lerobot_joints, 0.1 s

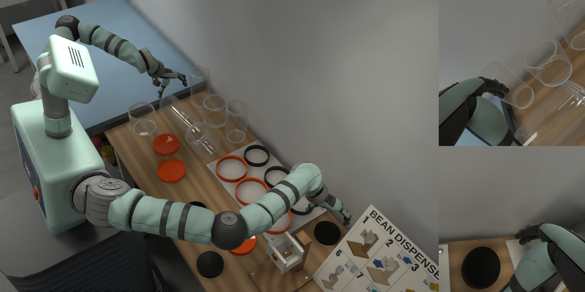R joints 78 70 -69 67 -142 80 -127, 651 -474 109, 2 7 -100, 62 -79 -5, 81, tips 13 -18 100, 18 96 100, 3 97 101. L joints 90 83 -82 122 78 -75 98, 523 255 144, 0 0 -100, -100 -8 0, 81, tips 13 18 99, 18 -96 100, 3 -97 101. Torso joints 191. Base. Camera 7 -872 1173, 37 57 -74, 84 -54 0
{"right_j1.pos": 77.8, "right_j2.pos": 70.1, "right_j3.pos": -69.5, "right_j4.pos": 67.4, "right_j5.pos": -142.0, "right_j6.pos": 79.8, "right_j7.pos": -126.8, "right_grip.pos": 100, "right_thumb_x.pos": 12.8, "right_thumb_y.pos": -18.1, "right_thumb_z.pos": 99.5, "right_index_x.pos": 17.7, "right_index_y.pos": 96.1, "right_index_z.pos": 99.8, "right_middle_x.pos": 3.3, "right_middle_y.pos": 96.7, "right_middle_z.pos": 101.4, "left_j1.pos": 90.5, "left_j2.pos": 82.7, "left_j3.pos": -82.2, "left_j4.pos": 122.5, "left_j5.pos": 78.4, "left_j6.pos": -75.2, "left_j7.pos": 97.9, "left_grip.pos": 100, "left_thumb_x.pos": 12.8, "left_thumb_y.pos": 18.0, "left_thumb_z.pos": 98.9, "left_index_x.pos": 17.5, "left_index_y.pos": -96.0, "left_index_z.pos": 100.0, "left_middle_x.pos": 3.4, "left_middle_y.pos": -97.2, "left_middle_z.pos": 101.1, "t1.pos": 190.9, "forward.pos": 0.0, "left.pos": 0.0, "turn_left.pos": 0.0}

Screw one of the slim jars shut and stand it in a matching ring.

{"right_j1.pos": 78.3, "right_j2.pos": 61.9, "right_j3.pos": -73.1, "right_j4.pos": 55.7, "right_j5.pos": -146.8, "right_j6.pos": 81.0, "right_j7.pos": -122.8, "right_grip.pos": 100, "right_thumb_x.pos": 12.7, "right_thumb_y.pos": -17.5, "right_thumb_z.pos": 98.6, "right_index_x.pos": 17.7, "right_index_y.pos": 96.2, "right_index_z.pos": 99.8, "right_middle_x.pos": 3.4, "right_middle_y.pos": 96.6, "right_middle_z.pos": 101.5, "left_j1.pos": 86.3, "left_j2.pos": 81.5, "left_j3.pos": -83.1, "left_j4.pos": 121.7, "left_j5.pos": 72.5, "left_j6.pos": -72.9, "left_j7.pos": 99.8, "left_grip.pos": 100, "left_thumb_x.pos": 12.8, "left_thumb_y.pos": 18.2, "left_thumb_z.pos": 98.8, "left_index_x.pos": 17.4, "left_index_y.pos": -96.2, "left_index_z.pos": 100.0, "left_middle_x.pos": 3.4, "left_middle_y.pos": -96.8, "left_middle_z.pos": 100.8, "t1.pos": 191.0, "forward.pos": 0.1, "left.pos": -0.1, "turn_left.pos": 0.0}
